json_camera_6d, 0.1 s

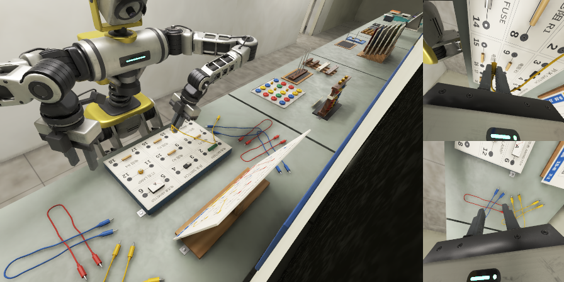R -300 50 526, -11 73 67, 97 21 -8, 38. L -143 -53 864, -48 75 45, 69 64 -34, 11. Base. Camera 1470, 11 -74 -67
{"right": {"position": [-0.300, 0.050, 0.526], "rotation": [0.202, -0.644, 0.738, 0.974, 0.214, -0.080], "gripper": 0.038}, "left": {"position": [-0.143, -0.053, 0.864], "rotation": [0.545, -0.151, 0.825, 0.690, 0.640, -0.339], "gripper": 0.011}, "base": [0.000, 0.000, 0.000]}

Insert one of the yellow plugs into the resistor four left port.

{"right": {"position": [-0.300, 0.049, 0.526], "rotation": [0.202, -0.645, 0.737, 0.974, 0.213, -0.080], "gripper": 0.038}, "left": {"position": [-0.187, -0.034, 0.837], "rotation": [0.617, 0.075, 0.783, 0.540, 0.683, -0.491], "gripper": 0.000}, "base": [0.000, 0.000, 0.000]}
